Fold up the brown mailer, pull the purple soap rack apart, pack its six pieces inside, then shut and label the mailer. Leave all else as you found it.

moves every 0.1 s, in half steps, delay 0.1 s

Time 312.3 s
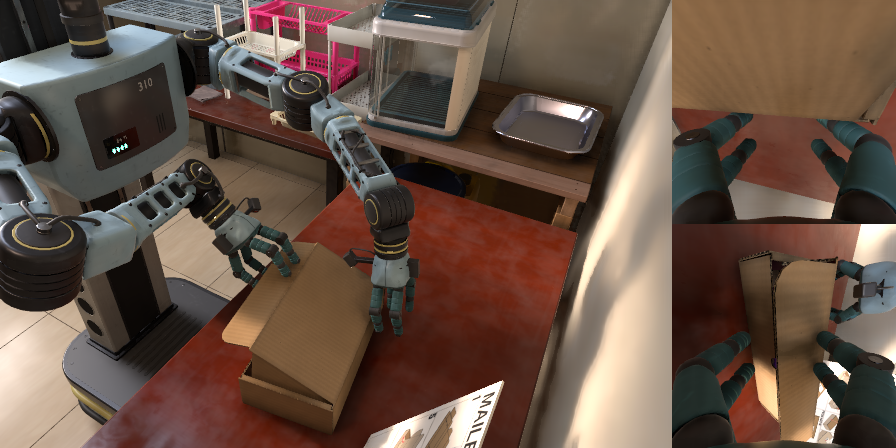C538 R477657414569568474563426476064t519460631i519540631m481540631r481460631e413602359 L531674403512597477538517591060t519538631i519462631m481462631r481538631e487601480

R531494492493498482500e506500506
R531494489493500484500e506502506
R531496489496500487500
R533498487
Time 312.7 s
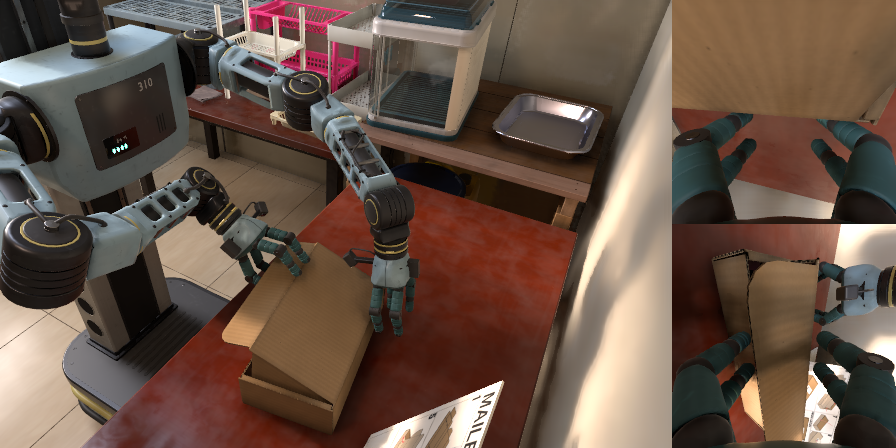C538 R482656412575559471556420479064t519460631i519540631m481540631r481460631e414602360 L531674403512597477538517591060t519538631i519462631m481462631r481538631e487601480

R533500487499500496500
R530500487
R520500492
hold
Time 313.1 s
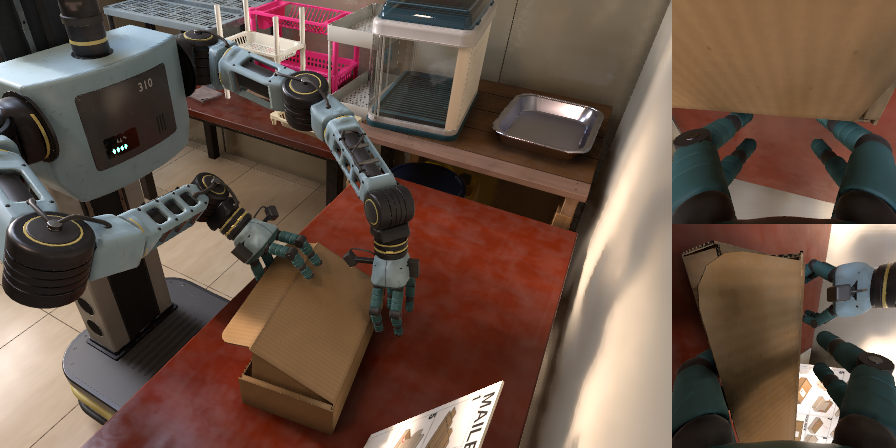C538 R487656410576557471554418480064t519460631i519540631m481540631r481460631e414602360 L531674403512597477538517591060t519538631i519462631m481462631r481538631e487601480

hold
hold
R476488510501500501500
R455476520e496488493
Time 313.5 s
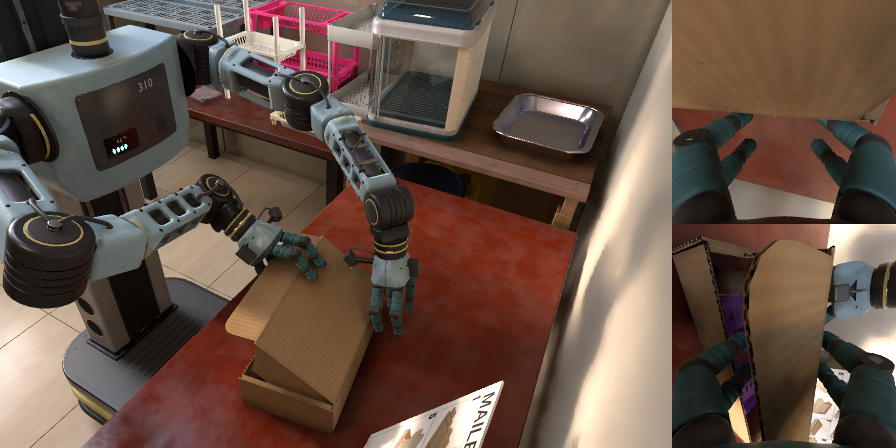C538 R489656410577557471554418480064t519460631i519540631m481540631r481460631e414602360 L531674403512597477538517591060t519538631i519462631m481462631r481538631e487601480

R438464525503500506500e496480493
R438458525504502513500
R453450518507502524500
R470444513511502534500
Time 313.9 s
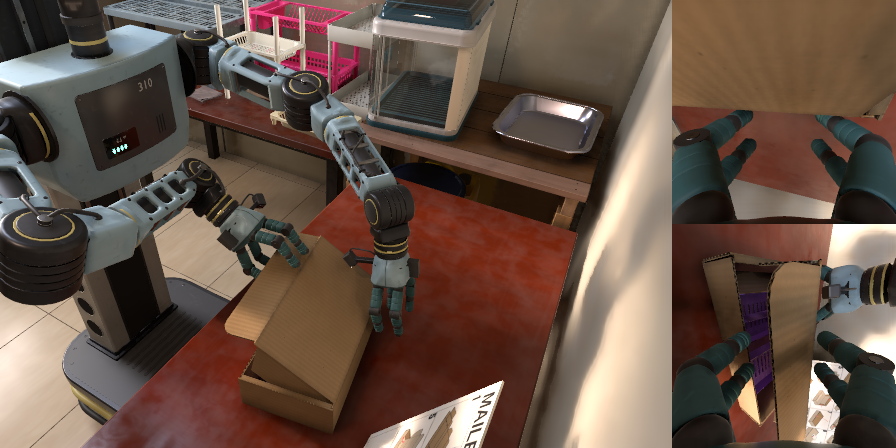C538 R479651413574561472557421478064t519460631i519540631m481540631r481460631e414600359 L531674403511597477538517591060t519538631i519462631m481462631r481538631e487601480

R492440503515500541500
R507442499515500541500
R510458499511500531500
R507476501
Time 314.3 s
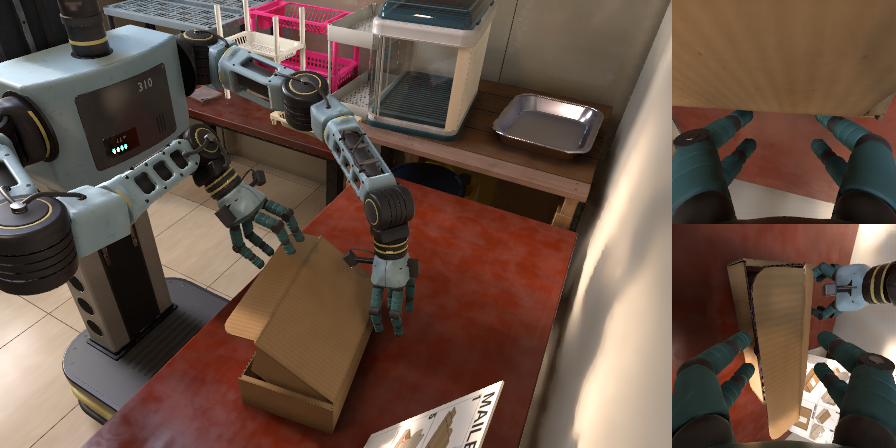C538 R478641414557579478574439472064t519460631i519540631m481540631r481460631e413593358 L531674403511597477538517591060t519538631i519462631m481462631r481538631e487601480

R501492501503500506500
hold
hold
hold
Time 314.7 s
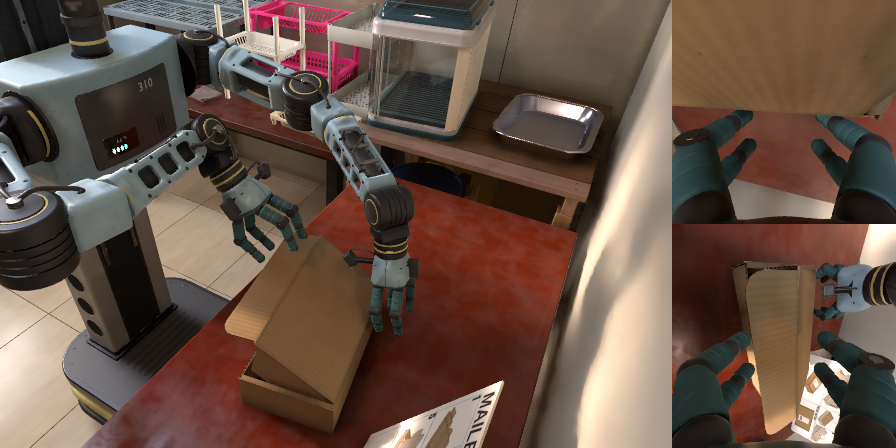C538 R478640414555581479575441471064t519460631i519540631m481540631r481460631e413592358 L531674403512597477538517591060t519538631i519462631m481462631r481538631e487601480

R509492494499498499500
R518488487499498496500
R521504487497498492500
R516526490494498486500e496512499
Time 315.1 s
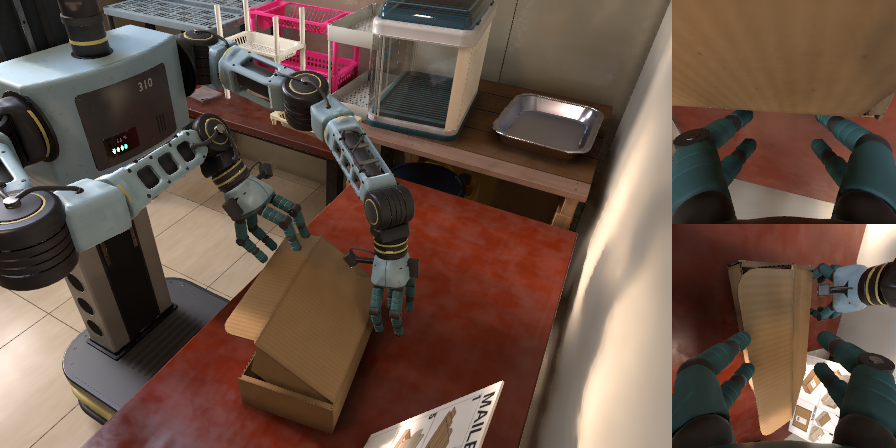C538 R480639413556580479575440472064t519460631i519540631m481540631r481460631e412592358 L531674403512597477538517591060t519538631i519462631m481462631r481538631e487601480

R511546494493500482500e500520500 Le497502497
R511552494493500479500e501526504
R517552494492500477500e501530501
R521548493493498479500e503530506
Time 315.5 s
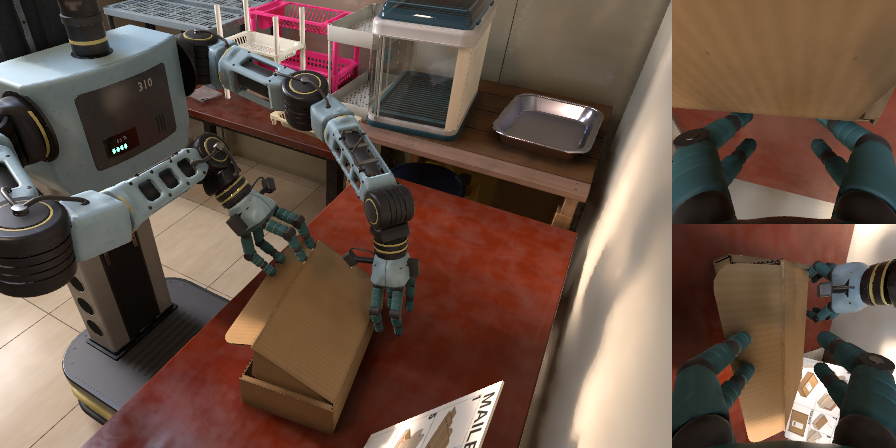C538 R483646411564573476569432474064t519460631i519540631m481540631r481460631e412595358 L531674403511597477538517591060t519538631i519462631m481462631r481538631e487601480

R517532494493498484500t500499499
hold
hold
Lt500500501i500500501
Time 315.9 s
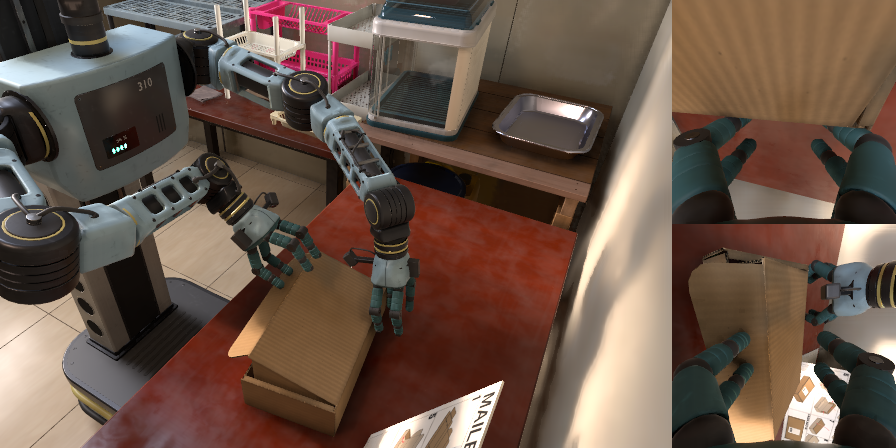C538 R486651410569567474563426477065t519459631i519540631m481540631r481458631e413598358 L531674403511597477538517591060t519538631i519462631m481462631r481538631e487601480

Rr500502500
Rt500501501
R493494501504504496500r500503501
R477484506510510493500 Lt500499500
R460478511516514487500
R449482517520514486500
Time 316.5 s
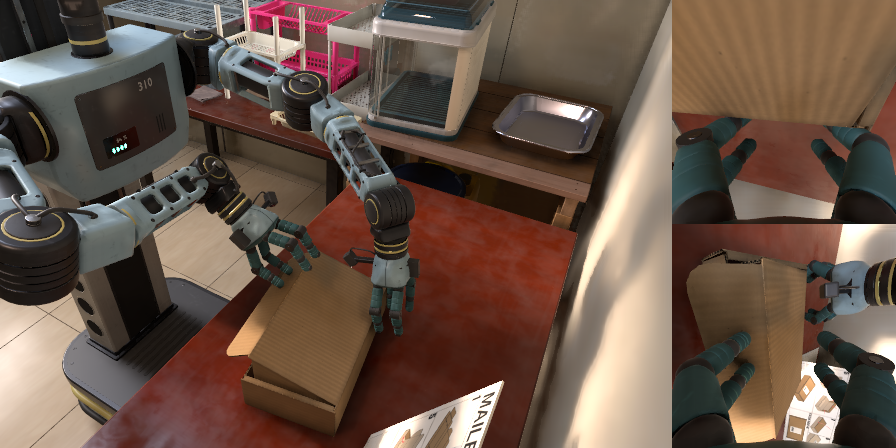C538 R484650410570567474562426474064t519460631i519540631m481540631r481461631e412599358 L531674403511597477538517591060t519538632i519462632m481462631r481538631e487601480

R448492518520510483500 Li500500499
R448506518521506482500e473524484
R456518513520502480500r500499500e469528486
R466530508518502482500e469530486
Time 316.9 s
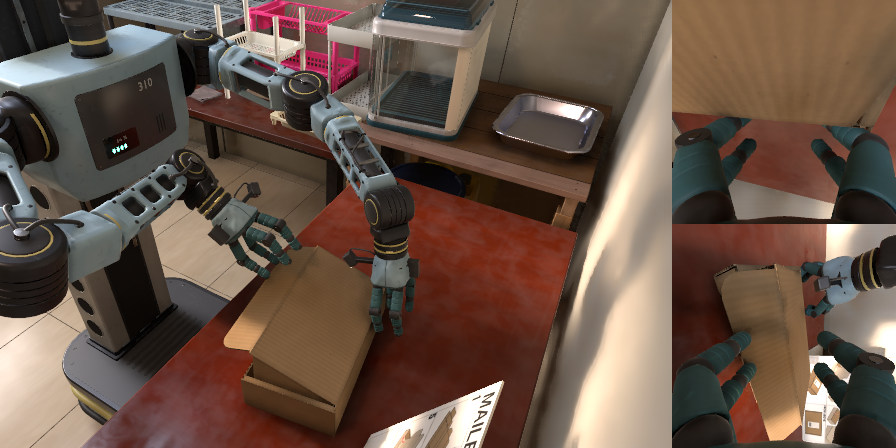C538 R476648413574563477553424462064t519460631i519540631m481540631r481462632e409602356 L531674403511597477538517591059t519538632i519462631m481462631r481538631e487601480

R480530503514502486500r500498499
R487522501
R494510500
hold
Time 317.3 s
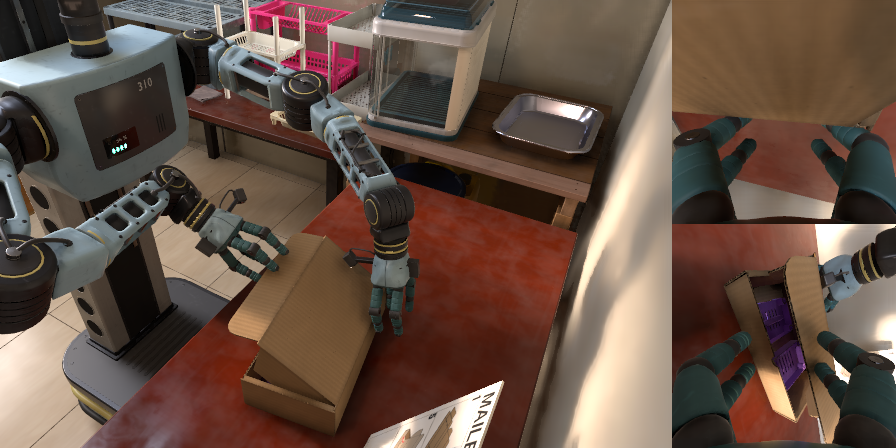C538 R472653414579558482545423454064t519460631i519540631m481541631r481460631e404606354 L531674403512597477538517591059t519538632i519462631m481462631r481538631e487601480

Rm500498500
hold
R500496500
R504480501
R507460501m500497501
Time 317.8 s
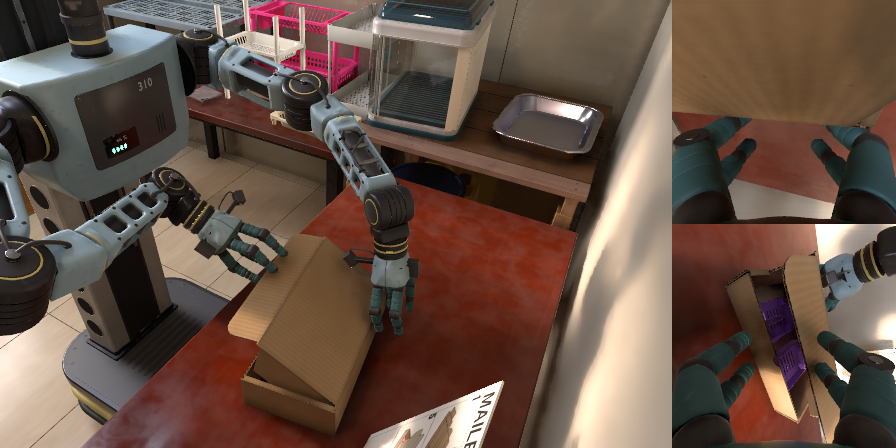C538 R472652414579558482545424454064t519460631i519540631m481541631r481460631e404606353 L531674403511597477538517591060t519538632i519462631m481462631r481538631e487601480

R511446500m500499501
R516444499e504470496
R518452496501498501500m500501500e501468496
R518460496
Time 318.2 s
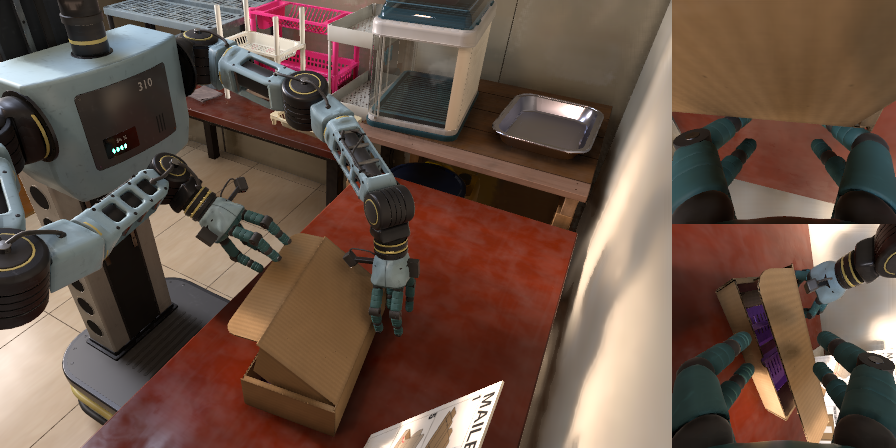C538 R475644414579558482546424454064t519460631i519540631m481540632r481460631e405602353 L531674403511597477538517591059t519538632i519462631m481462631r481538631e487601480

R513472496
hold
hold
hold
